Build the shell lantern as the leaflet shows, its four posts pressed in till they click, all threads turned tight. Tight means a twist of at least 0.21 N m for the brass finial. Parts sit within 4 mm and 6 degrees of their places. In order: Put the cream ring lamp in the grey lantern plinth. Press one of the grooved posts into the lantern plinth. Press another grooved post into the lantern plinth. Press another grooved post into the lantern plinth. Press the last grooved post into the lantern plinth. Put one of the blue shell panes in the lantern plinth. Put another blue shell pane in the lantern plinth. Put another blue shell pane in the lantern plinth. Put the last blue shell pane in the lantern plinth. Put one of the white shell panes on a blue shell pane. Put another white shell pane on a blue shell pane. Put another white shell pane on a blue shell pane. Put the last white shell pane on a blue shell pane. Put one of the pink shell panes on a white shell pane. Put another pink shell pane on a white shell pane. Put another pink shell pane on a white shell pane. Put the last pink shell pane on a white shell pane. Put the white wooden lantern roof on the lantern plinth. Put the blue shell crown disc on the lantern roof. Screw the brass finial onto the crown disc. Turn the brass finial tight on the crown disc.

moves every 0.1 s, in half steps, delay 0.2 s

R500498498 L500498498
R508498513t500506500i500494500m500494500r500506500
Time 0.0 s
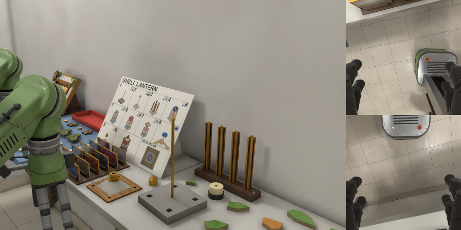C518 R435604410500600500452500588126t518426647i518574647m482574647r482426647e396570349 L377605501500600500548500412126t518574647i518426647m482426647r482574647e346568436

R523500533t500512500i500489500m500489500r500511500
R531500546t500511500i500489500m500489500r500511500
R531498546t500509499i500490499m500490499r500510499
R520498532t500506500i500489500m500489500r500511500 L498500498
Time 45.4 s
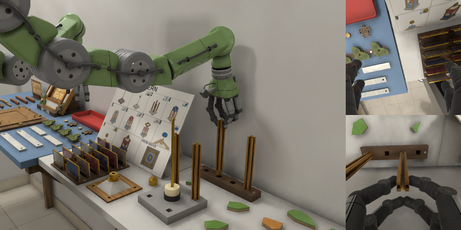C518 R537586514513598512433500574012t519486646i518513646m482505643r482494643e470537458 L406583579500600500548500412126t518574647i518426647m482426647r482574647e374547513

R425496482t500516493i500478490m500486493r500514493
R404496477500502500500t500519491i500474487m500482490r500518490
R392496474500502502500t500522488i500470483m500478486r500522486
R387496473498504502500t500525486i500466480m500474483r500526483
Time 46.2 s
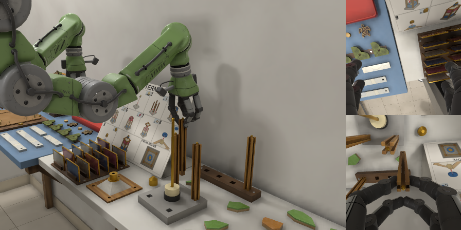C518 R500584505514598512436500576010t519487645i518513645m482505643r482495642e444555445 L406583579500600500548500412126t518574647i518426647m482426647r482574647e374547513

R410498444
R431498441
R461498439498502502500
R495500436
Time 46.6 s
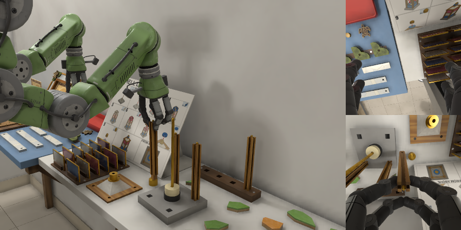C518 R481583495514598512437500578010t519488645i518513645m482505642r482495642e431559434 L406583579500600500548500412126t518574647i518426647m482426647r482574647e374547513

R516502441
R524502452
R518506467500500500500t500523487i500465479m500474483r500525483
R508514483t500517492i500473486m500482490r500518490
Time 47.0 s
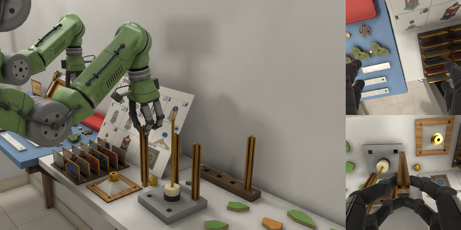C518 R482583483513598511438500578010t519488645i518513645m482505642r482495642e428559427 L406583579500600500548500412126t518574647i518426647m482426647r482574647e375547513

R501514492t500512495i500480491m500489495r500511495
hold
Rm500488494
R500500498
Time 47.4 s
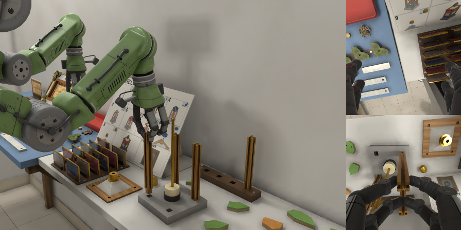C518 R484586481514598511438500578011t519486646i518513646m482506643r482495643e427561426 L406583579500600500548500412126t518574647i518426647m482426647r482574647e374547513

hold
hold
R500502498498500498500
R502504498
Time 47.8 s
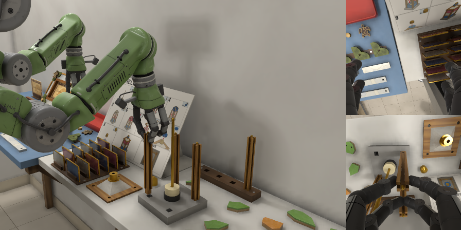C518 R484586481514598511438500578011t519486646i518513646m482506643r482495643e427561426 L406583579500600500548500412126t518574647i518426647m482426647r482574647e374547513

R500504498e498498500
R500504498e498496498
R498508498e498500498
R498510498e498506498
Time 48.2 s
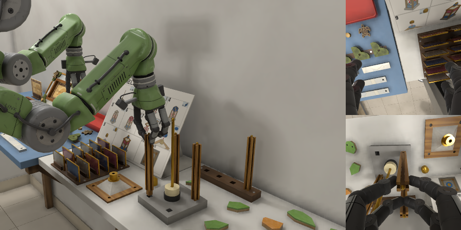C518 R484587481514598510438501578011t519486646i518513646m482506643r482495643e427560426 L406583579500600500548500412126t518574647i518426647m482426647r482574647e374546513

R498510498e498506498
R500510498e498504498
Rt500517492i500476489m500484491r500516491
R497510496t500520490i500472486m500479488r500520488
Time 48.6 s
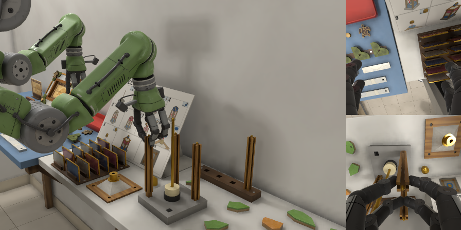C518 R484588481515598510438501578011t519486646i518513645m482506643r482495643e427561425 L406583579500600500548500412126t518574647i518426647m482426647r482574647e374547513

Rt500523487i500468482m500476484r500524484
Rt500526486i500464479m500472481r500527482
R499508496t500529483i500459473m500468476r500532477
R499502496
R497494496
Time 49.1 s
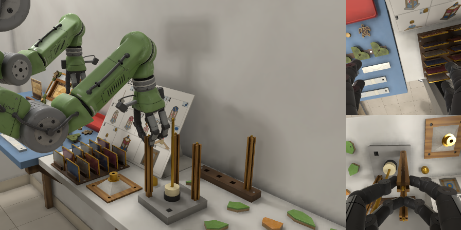C518 R484588481514598510438501578010t519487645i518513645m482505643r482495642e427561426 L406583579500600500548500412126t518574647i518426647m482426647r482574647e375547513

R498488498
R498484498t499527485i500462476m500471480r500529480
R498488498t499521489i501469483m500478486r500522487
Rt500515494i501477490m500486493r500513493
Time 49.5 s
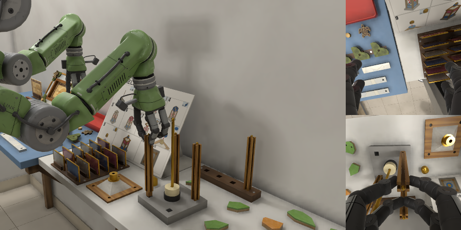C518 R484587481514598510438501578010t519487645i518513645m482505643r482495642e427560426 L406583579500600500548500412126t518574647i518426647m482426647r482574647e375547513

Rt500513495i501481492m500489495r500511495
Rm500488494
R500500498t500514494
R502502498502500500500
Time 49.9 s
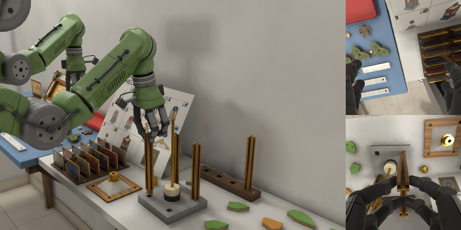C518 R484586481514598510438501578011t518486646i518514646m482506643r482495643e427559426 L406583579500600500548500412126t518574647i518426647m482426647r482574647e374547513

R502504498504500499500
R502504498504502499500
R499506496
R499506496
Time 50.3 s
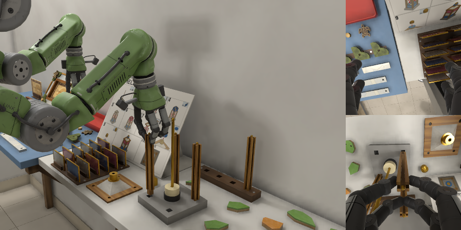C518 R485587481514598512438500578011t518486646i518514646m482506643r482495643e427561425 L406583579500600500548500412126t518574647i518426647m482426647r482574647e374547513

R498510498
R498510498
R498512498t500515493i500478491m500486493r500513493
Rt500518491i500474487m500482490r500518490
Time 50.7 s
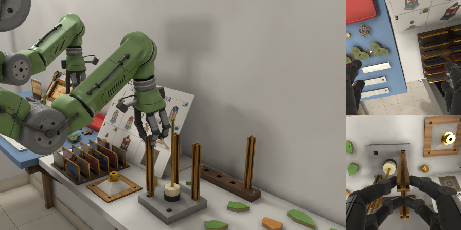C518 R485588481515598512438499579011t518487646i518514646m482506643r482495643e427562425 L406583579500600500548500412126t518574647i518426647m482426647r482574647e374547513

Rt500521489i500469484m500478487r500522487
R499512496t500524487i500465480m500474483r500526483
Rt500526484i500462476m500471479r500529479
R499510496t500529482i500459472m500467475r500532476
R497502496i500459473m500468476
R498494498t500528483
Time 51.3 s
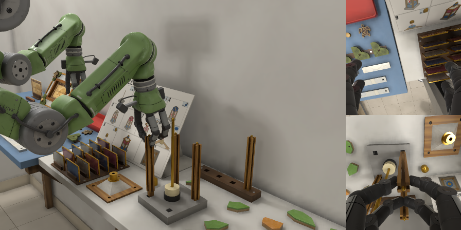C518 R485589481515598512438499579010t518488645i518513645m482505643r482495642e427562425 L406583579500600500548500412126t518574647i518426647m482426647r482574647e375547513

R500488498
R500484498t500526485i500461476m500471479r500529480
R497488496t500520490i500469484m500478487r500522487
Rt500514494i500477490m500486493r500513493
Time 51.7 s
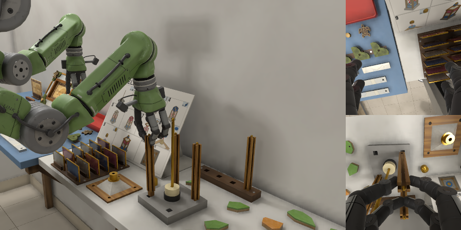C518 R485587481514598512438499579010t518488645i518513645m482505643r482495642e427561425 L406583579500600500548500412126t518574647i518426647m482426647r482574647e375547513

Rt500512495i500479491m500489494r500511494
hold
hold
R495500495502500502500
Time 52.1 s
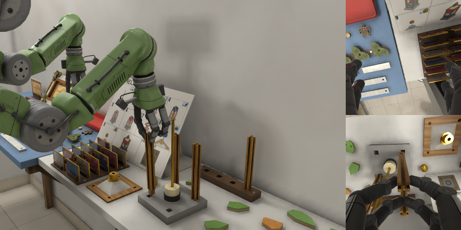C518 R485586481515598512438499579011t518487646i518514646m482506643r482495643e427560425 L406583579500600500548500412126t518574647i518426647m482426647r482574647e374547513

R491500491505502503500
R493500493505502503500
hold
hold
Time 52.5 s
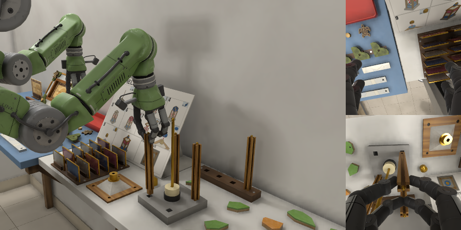C518 R484586481513598514439497579011t518487646i518514646m482506643r482495643e426561424 L406583579500600500548500412126t518574647i518426647m482426647r482574647e374547513

hold
hold
R498502498498498498500
hold
R497504496
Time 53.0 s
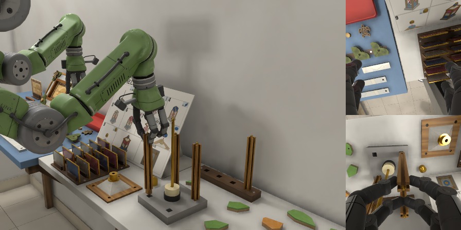C518 R484586481513598514439497579011t518487646i518514646m482506643r482495643e426561424 L406583579500600500548500412126t518574647i518426647m482426647r482574647e374547513

R499508496
R500510498t501513494i499480491r500511494
R498510498i499480491
R498508498i499480491
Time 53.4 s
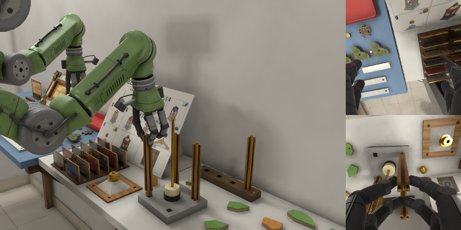C518 R484588480513598513438498579011t518487646i518514646m482506643r482495643e426562424 L406583579500600500548500412126t518574647i518426647m482426647r482574647e374547513

R500506498i499480491
Ri499480491
Ri499479491
R498498498i499479491
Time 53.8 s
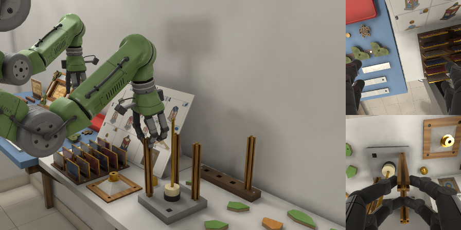C518 R484590480513598513438498579011t519487646i518514646m482506643r482495643e426563424 L406583579500600500548500412126t518574647i518426647m482426647r482574647e374547513

R498500498i499480491
R498506498
R498512498
R498516498
R500518498
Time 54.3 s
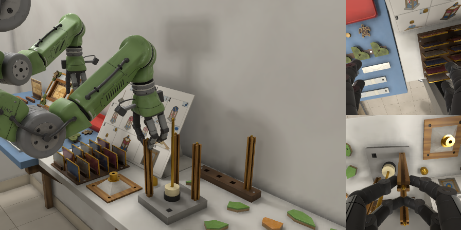C518 R483591481513598513438498579011t519487646i518514646m482506643r482495643e426563424 L406583579500600500548500412126t518574647i518426647m482426647r482574647e374547513

R499518496t500515493i499477489m500486493r500514493
R497522496t500518491i499473486m500482489r500518490
R497524496t500521489i499469483m500478486r500522487
R495522495t500524487i499466480m500474483r500525484
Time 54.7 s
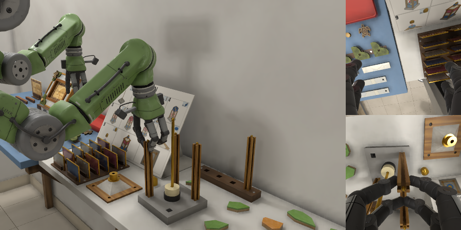C518 R484593481514598514438498579010t519487645i518513645m482505643r482495643e426564424 L406583579500600500548500412126t518574647i518426647m482426647r482574647e375547513

R493520493t500526485i500462476m500471480r500529480
Rt500528483i500459472m500468477r500532477
hold
hold
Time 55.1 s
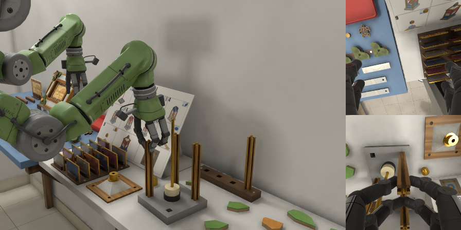C518 R484593481514598514438498579010t518488644i518513645m482505642r482496642e426565424 L406583579500600500548500412126t518574647i518426647m482426647r482574647e375547513

R493526493t500528484r500531477
R493532493
R493534493
R493530493
hold
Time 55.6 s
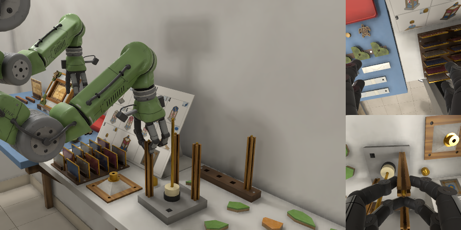C518 R484595481514598514438498579009t518488644i518513644m482505642r482496642e425565424 L406583579500600500548500412126t518574647i518426647m482426647r482574647e375547513

hold
hold
R493516493
R493506493
R493500493
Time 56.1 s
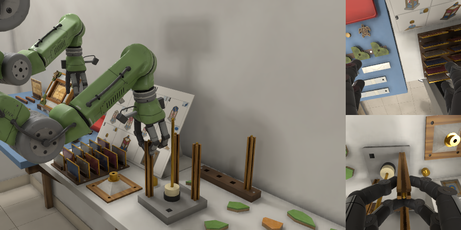C518 R484595481514598514438498579009t518488644i518513645m482505642r482496642e425566424 L406583579500600500548500412126t518574647i518426647m482426647r482574647e375547513

R493492493500500500500
hold
R495492495
hold
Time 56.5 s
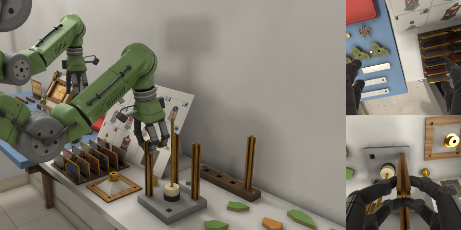C518 R484595481513598513439498579010t518487645i518513645m482505642r482496642e425565423 L406583579500600500548500412126t518574647i518426647m482426647r482574647e374547513

hold
Rt500522488i500467481m500475484r500525484
Rt500508497i500488496m500491496r500509496
R498494498t500499500i500501500m500500501r500499500
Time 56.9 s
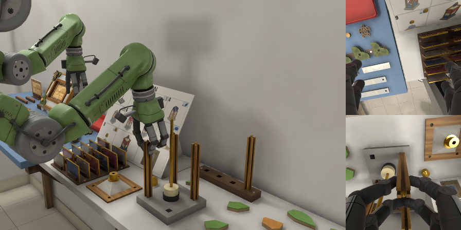C518 R484595480513598513438498579010t518487645i518513645m482505642r482496642e425565423 L406583579500600500548500412126t518574647i518426647m482426647r482574647e374547513

Rt500499500m500501500
Rt500499499i500501499m500501499r500499499
Rt500499499i500501499m500502499r500499499
Rt500495500i500504500m500507501r500493501
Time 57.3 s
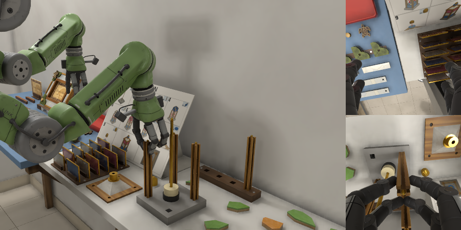C518 R483594480514598514438498579016t518484645i518516646m482507643r482493643e425565423 L406583579500600500548500412126t518574647i518426647m482426647r482574647e374547513

Rt500493501i500506501m500510503r500489503
Rt500495501i500505501m500511503r500489503
Rt500498501m500508502r500492503
R497496496m500505501r500495501
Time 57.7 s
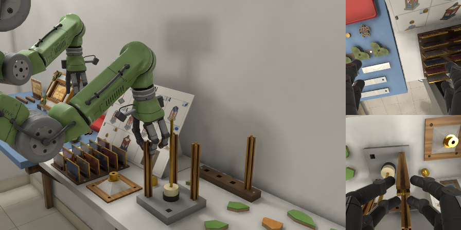C518 R484594481513598513439498579027t518478646i518521646m482518646r482483645e425565423 L406583579500600500548500412126t518574647i518426647m482426647r482574647e374547513

R500472498r500497501
R500446498
R498424498
R498416498m500501500r500499500
